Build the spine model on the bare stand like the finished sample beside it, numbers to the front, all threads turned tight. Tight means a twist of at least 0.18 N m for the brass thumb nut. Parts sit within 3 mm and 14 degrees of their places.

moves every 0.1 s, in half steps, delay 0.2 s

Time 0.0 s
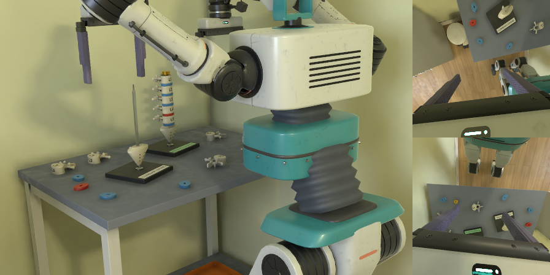C515 R507562646500600500419500442128e574507677 L442549575500600500581500559128e455500503

hold
B499500504
B497500513
B493500525
L500500497 B490500537
R500500497 B487499548
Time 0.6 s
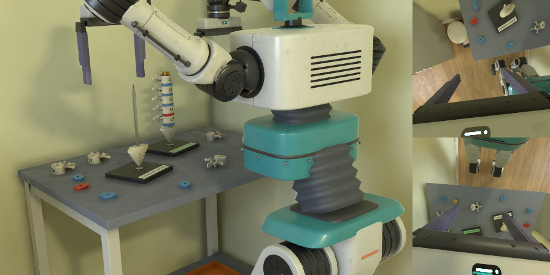C515 R505562644500600500420500440128e573507677 L442549571500600500579500561128e456499501

L500500497 B485499557
R499500499 B483499565
B482499570
B481499574
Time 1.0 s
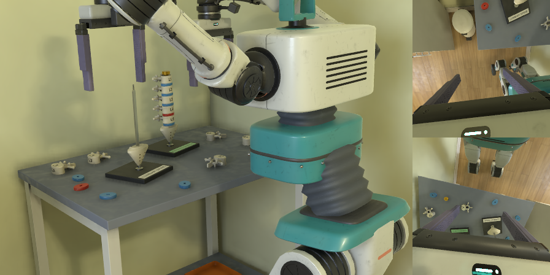C515 R498562630500600500431500428128e561507674 L447549547500600500569500572128e471500482

B480499575
L502500499 B481498573
B482498570
B483499565
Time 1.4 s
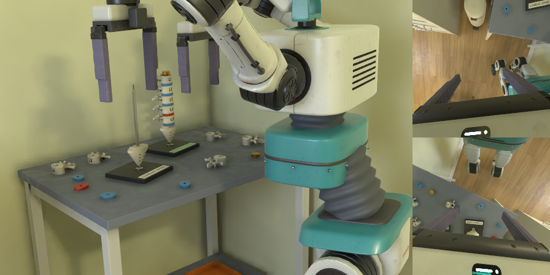C515 R492562608500600500449500414128e542507665 L461549516500600500551500586128e498500458

B485500557
B487500548
R501500502 L499500502 B490499538
B493499526
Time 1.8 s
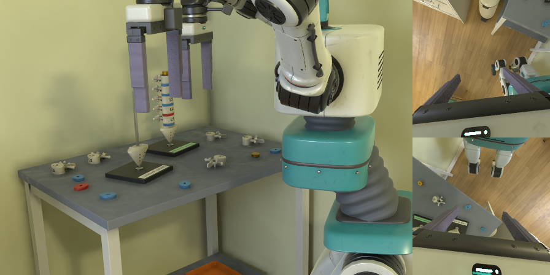C515 R490562588500600500467500406128e529507653 L478549492500600500533500594128e527500442

L498498502 B497500513
R498500502 L496500503
hold
hold
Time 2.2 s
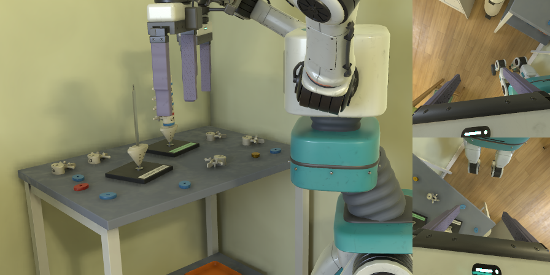C515 R491562582500600500473500404128e524507648 L485549485500600500527500596128e540500438

hold
hold
hold
E498500
E481500
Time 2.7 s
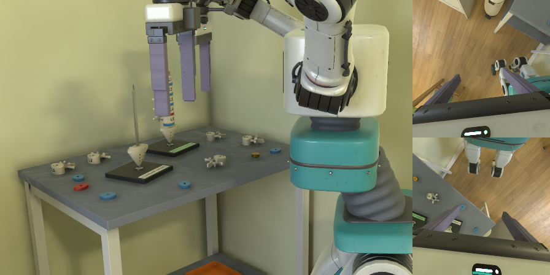C515 R491562582500600500473500404128e524507648 L485549486500600500527500596128e539499438

E451500
E420499
E402499
E405499
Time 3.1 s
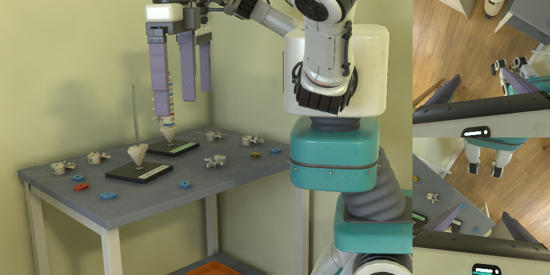C515 R491562582500600500473500404128e524507648 L485549486500600500527500596128e540499438

E429500
hold
hold
hold
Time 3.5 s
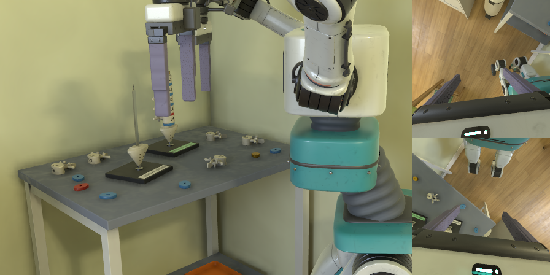C515 R491562582500600500473500404128e524507648 L485549486500600500527500596128e540500438

hold
hold
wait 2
R497504508499514496500
R494514518497528490500
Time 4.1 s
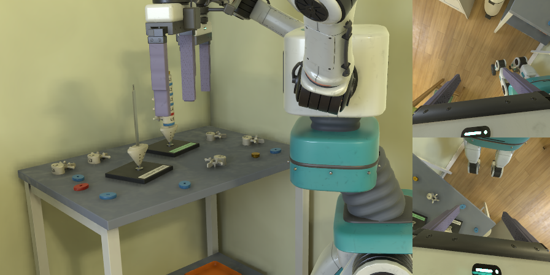C515 R491562582500600500473500404128e524507648 L485549486500600500527500596128e540500438

R486544536493544485500
R478576554490556482500
R477596562488558484500
R477600562487554485460e519558562
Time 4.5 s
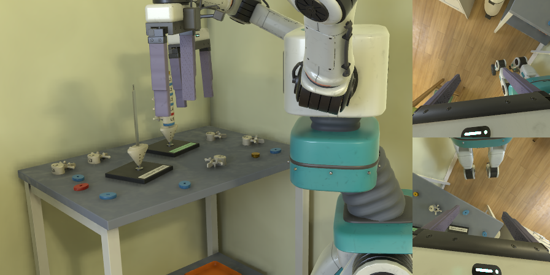C515 R488569588508600495449500414128e524511652 L485549486500600500527500596128e540500438

R479602558487552488460
R479604558487550490460
R479606558485550492500
R479604555484550493460
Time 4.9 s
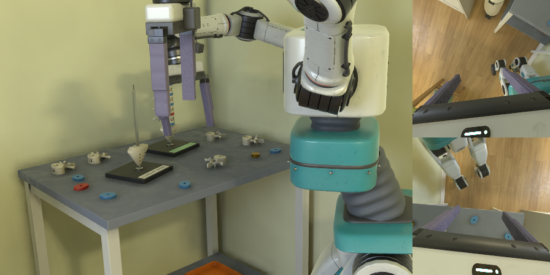C515 R484591601514597480418500443128e527524665 L485549486500600500527500596128e540500438

R481596548485546495460
R484586540486542496473e537544534
R489566528489534499500
R495542515492524499500
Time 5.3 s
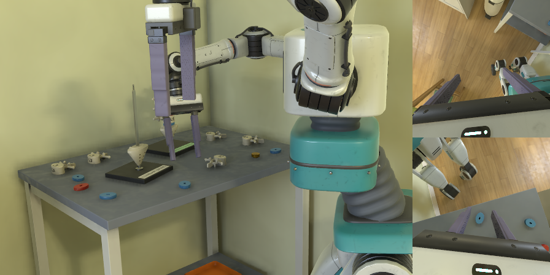C515 R479614613509593464403500476055e535539676 L485549486500600500527500596128e540500438

R498520504497512500500
R498506501500504500500
hold
hold
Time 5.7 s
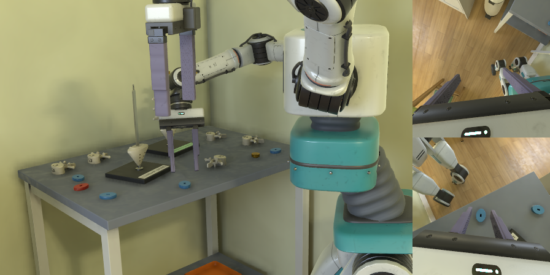C515 R478622616504591458400500491055e540544680 L485549486500600500527500596128e540500438

R500514500
R500530500498500501500
R500540500
R500540500
R500532497
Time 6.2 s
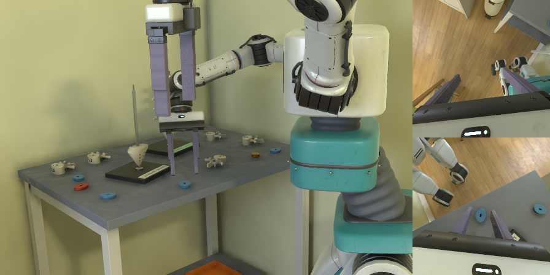C515 R478625616504590458400500491055e539546680 L485549486500600500527500596128e540499438

R500522500
hold
R500502500
hold
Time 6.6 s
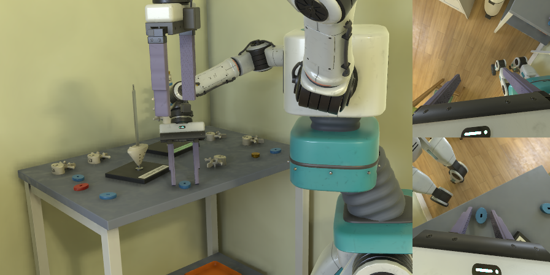C515 R478632616504590457400500491055e539550679 L485549486500600500527500596128e540499438

hold
R500502500501500502460
R500502500501500502460
R500502500500500500460
hold
R497502500500500500460
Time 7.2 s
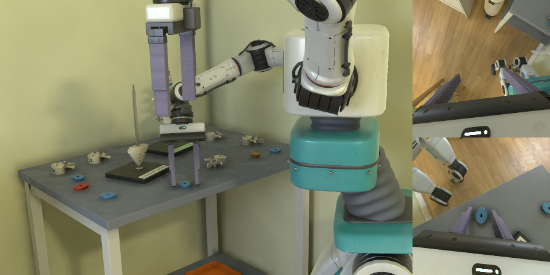C515 R478632616503591458400499491055e539550679 L485549486500600500527500596128e540499438

R497502500500500500490
R500488500500500500490
R500462500500500500490
R494426502500504500500
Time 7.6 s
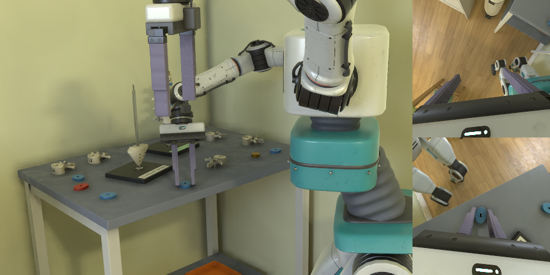C515 R478632616504591458400500491034e539550679 L485549486500600500527500596128e540500438

R489398509500510500500e512448508
R482382516500514500500
R473380523499516498500
R461384531499518498500
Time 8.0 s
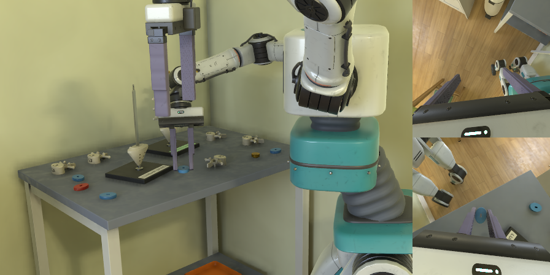C515 R477618617501591458400499495034e541543681 L485549486500600500527500596128e540500438

R455388536502520499500
R452392539502520499500
R447394540500520500500e483454477
R444398545500522500500e478454471
